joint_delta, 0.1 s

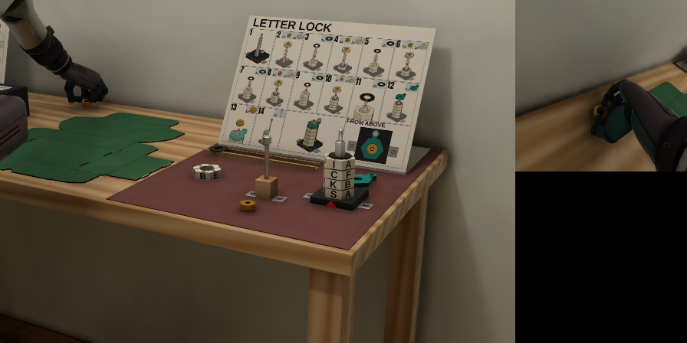R joints -4 83 9 33 123 -50 -62, 841 -3 8, 36 10 -93, 28 -96 0, 12, tips 18 27 107, 17 65 108, 6 44 64, -10 41 57, -22 41 51. Torso joints 745. Base. Camera -1031 -537 465, 95 4 -32, 5 -100 1

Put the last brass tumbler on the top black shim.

R508466495554493517515488t501510496i502491496m500501499r500501499l500500500 B500500500
